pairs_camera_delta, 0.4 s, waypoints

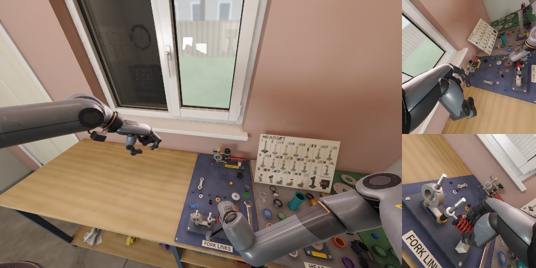R 100 377 596, 9 80 60, -8 -59 80, 25, tips 17 25 123, 25 67 125, 6 66 124, -14 63 121. L -201 61 494, 1 81 58, -79 37 -50, 13, tips 17 -25 108, 26 -67 109, 6 -44 75, -13 -40 67. Base. Camera 728, 0 -81 -58

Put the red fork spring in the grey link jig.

R: position x=-1 y=-1 z=-2 rotation rx=+0.8 ry=+2.3 rz=-0.2 grip=-14 thumb thumb_x=+2 thumb_y=+22 thumb_z=-7 index index_x=-1 index_y=-15 index_z=-4 middle middle_x=+0 middle_y=-8 middle_z=-2 ring ring_x=+0 ring_y=-3 ring_z=-1 | L: position x=+0 y=+0 z=+0 rotation rx=-0.2 ry=+0.0 rz=-0.1 grip=+1 thumb thumb_x=+1 thumb_y=+0 thumb_z=-1 index index_x=+0 index_y=+0 index_z=+0 middle middle_x=+0 middle_y=-1 middle_z=+0 ring ring_x=+0 ring_y=+0 ring_z=-1 | base forward=+0 left=+0 turn_left=+0.0
